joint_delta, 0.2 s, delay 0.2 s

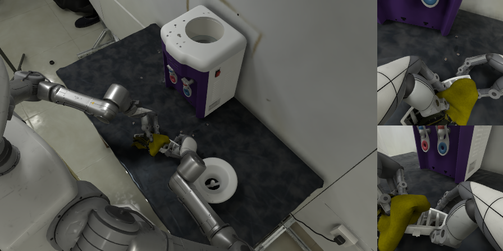R joints 27 47 -72 116 8 -35 91, 487 -44 28, -13 56 -82, 97 23 0, 38, tips 14 22 134, 25 77 135, 7 75 135, -12 71 132. L joints 27 44 -60 125 37 -62 101, 462 40 59, -34 -65 -68, -87 -7 50, 8, tips 15 -30 136, 26 -54 136, 10 -56 138, -11 -50 131. Torso joints 756. Base. Camera 100 -424 1088, 41 32 -85, 64 -77 1

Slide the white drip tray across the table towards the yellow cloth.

R502502500500502501499485t501516497i498491498m500495499r500498499 L445581519546510539471492t506456481i492522489m495515492r500498500 B500500500
